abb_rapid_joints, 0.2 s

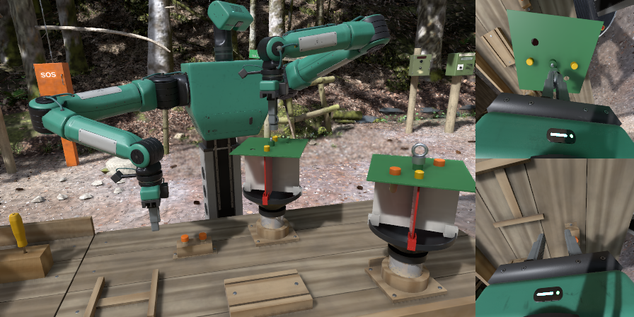R joints 81 68 -99 117 -101 77 -31, 484 -349 931, 0 0 -100, -99 14 0, 41. L joints 117 27 -98 118 114 -83 138, 431 42 1182, 0 0 -100, -76 65 0, 6. Torso joints 701. Base. Camera 1353 -361 1368, -91 28 -29, 30 95 -4
T_ROB_R: MoveAbsJ [81.1,67.7,-98.7,116.7,-101.1,76.6,-31.3], vmax, fine, tool0;
T_ROB_R: g_MoveTo 40.8;
T_ROB_L: MoveAbsJ [117.3,26.5,-97.7,117.9,113.9,-83.4,137.7], vmax, fine, tool0;
T_ROB_L: g_MoveTo 6.4;
Set_torso [701.1];
Set_base [0.0,0.0,0.0];

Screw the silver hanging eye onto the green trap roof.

T_ROB_R: MoveAbsJ [81.1,67.6,-98.7,116.8,-101.1,76.6,-31.2], vmax, fine, tool0;
T_ROB_L: MoveAbsJ [117.2,25.4,-98.5,117.6,113.1,-82.0,142.8], vmax, fine, tool0;
T_ROB_L: g_MoveTo 0.0;
